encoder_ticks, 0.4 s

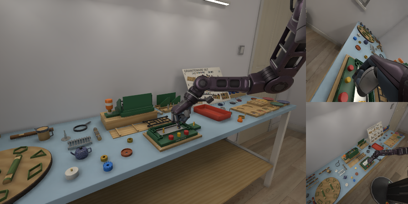R joints 4 34 -24 100 49 -56 -29, 412 -146 69, 0 0 -100, 65 76 0, 0, tips 18 37 68, 14 40 104, 5 37 62, -9 34 55, -19 32 50. Torso joints 802. Base. Camera 175 391 355, 55 -79 -29, -82 -57 -1
2098,2434,1774,3188,2609,1410,1720,0,18,37,68,14,40,104,5,37,62,-9,34,55,-19,32,50,802,0,0,2048

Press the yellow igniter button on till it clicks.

2098,2434,1775,3188,2610,1411,1719,44,14,2,104,18,83,106,4,68,102,-9,34,55,-19,32,50,802,0,0,2048
